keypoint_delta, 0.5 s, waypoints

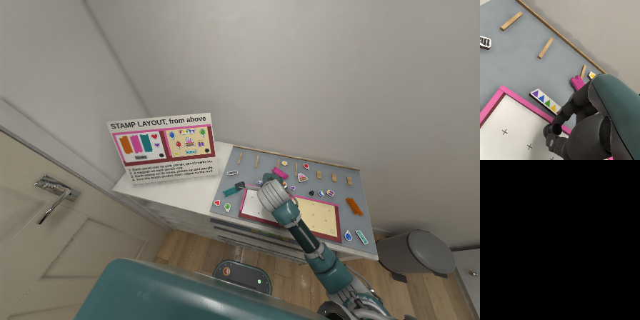R 103 617 288, 0 100 0, 24 0 97, 2, tips 15 35 124, 16 59 125, 6 45 62, -10 43 56, -22 42 51. Base. Head 14 54. Camera 697, 0 81 59, 100 0 0

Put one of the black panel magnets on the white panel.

R558519409503500504501500495t501510497i501491497m500500500r500500500l500500500 B500500500
